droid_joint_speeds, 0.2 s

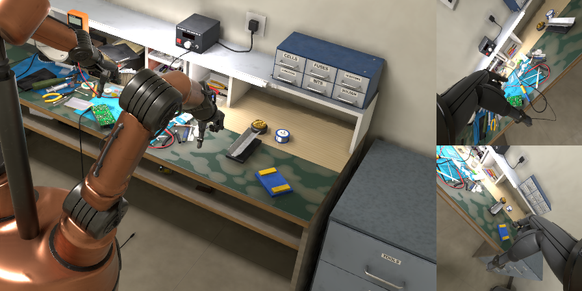R joints 3 3 2 124 -51 21 35, 446 -228 300, 0 -2 -100, 100 0 0, 61, tips 13 -11 103, 13 89 104, 5 37 63, -9 34 56. L joints -11 19 -7 113 -56 20 47, 516 170 273, 0 0 -100, -100 1 0, 61, tips 13 11 103, 13 -89 104, 5 -37 63, -9 -34 55. Torso joints 105. Camera -687 -818 1246, 71 35 -61, 49 -87 7

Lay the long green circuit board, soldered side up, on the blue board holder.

[-0.09, -0.02, -0.03, 0.04, -0.67, 0.18, 0.46, 0.24, 0.000, 0.000, 0.000, 0.000, 0.000, 0.000, 0.000, 0.000, 0.000, 0.000, 0.000, 0.000, 0.68, 0.21, 0.41, -0.36, 0.50, -0.09, -1.08, 0.24, 0.000, 0.000, 0.000, 0.000, 0.000, 0.000, 0.000, 0.000, 0.000, 0.000, 0.000, 0.000, 0.000]
